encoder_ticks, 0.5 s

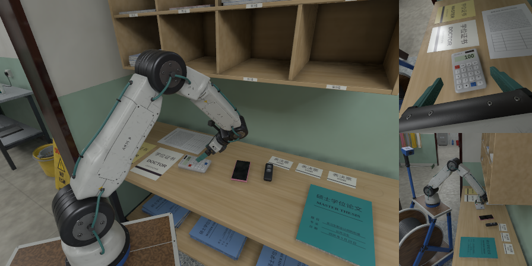R joints 63 37 100 42 72 -141, 607 -449 888, 42 57 -71, 81 -59 0, 110. Camera -250 -269 1468, 86 -17 -48, -22 -97 -6
2764,2474,3190,2521,2869,446,110

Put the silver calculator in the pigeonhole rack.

2728,2518,3220,2563,2799,409,110
